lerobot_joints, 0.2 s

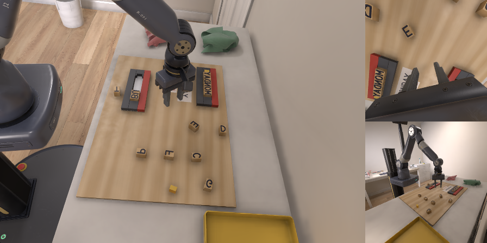R joints -3 46 88 0 46 64, 523 23 72, 0 0 -100, -88 -47 0, 41. Torso joints 521. Camera 414 -495 647, 17 59 -79, 98 -15 10
{"j1.pos": -2.7, "j2.pos": 46.1, "j3.pos": 88.0, "j4.pos": 0.3, "j5.pos": 45.8, "j6.pos": 64.5, "grip.pos": 37, "t1.pos": 521.4}

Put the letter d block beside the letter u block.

{"j1.pos": 1.1, "j2.pos": 51.3, "j3.pos": 77.1, "j4.pos": 0.2, "j5.pos": 51.3, "j6.pos": 44.0, "grip.pos": 37, "t1.pos": 521.4}
